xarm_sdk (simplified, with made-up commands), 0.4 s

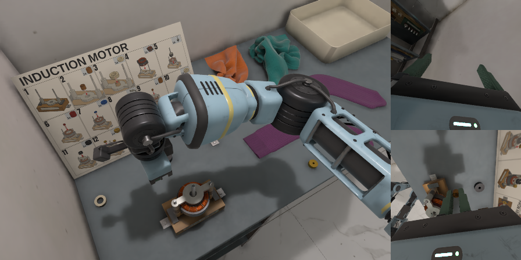R 528 -397 949, 1 0 -100, 60 -80 1, 15. L 172 197 651, 63 -16 -76, 18 98 -6, 110. Base. Camera 400 -170 1507, 8 -54 -84, -99 -15 0
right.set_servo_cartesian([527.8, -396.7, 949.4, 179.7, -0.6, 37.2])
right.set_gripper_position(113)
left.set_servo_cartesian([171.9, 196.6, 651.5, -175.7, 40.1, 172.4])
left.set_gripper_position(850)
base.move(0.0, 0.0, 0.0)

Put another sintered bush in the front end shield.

right.set_servo_cartesian([459.5, -382.1, 1008.5, 180.1, -0.5, 37.1])
right.set_gripper_position(56)
base.move(0.1, 0.0, 0.0)
